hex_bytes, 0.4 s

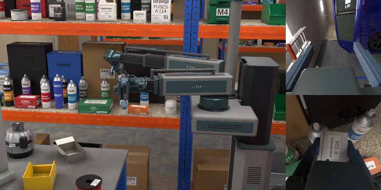R -127 581 2314, 36 73 58, 85 -1 -52, 49. L -69 381 1225, 7 -10 -99, 1 99 -10, 80. Camera 817, 0 30 96, 100 -1 0

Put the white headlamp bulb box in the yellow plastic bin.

75886C7618227F97E56EF7F97C47F783C7FF7FE000
